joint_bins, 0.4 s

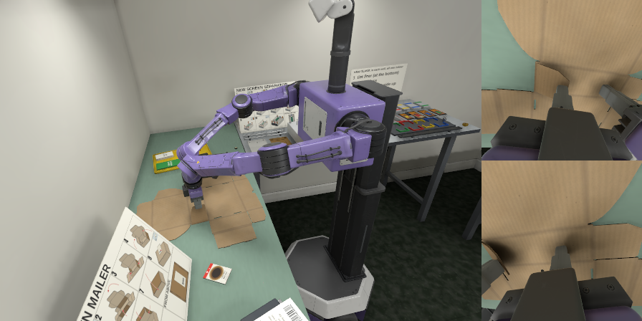R joints 87 11 63 48 -44 -76 47, 630 -96 816, -2 13 -99, 9 -99 -14, 0. L joints 88 5 68 48 -48 -79 67, 623 24 848, 1 -14 -99, 9 -99 14, 0. Torso joints 753. Base. Camera 554 898 1555, -12 -85 -51, -98 18 -7

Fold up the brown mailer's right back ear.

137 152 118 137 126 121 117 0 123 126 132 123 123 128 127 0 128 128 128 128
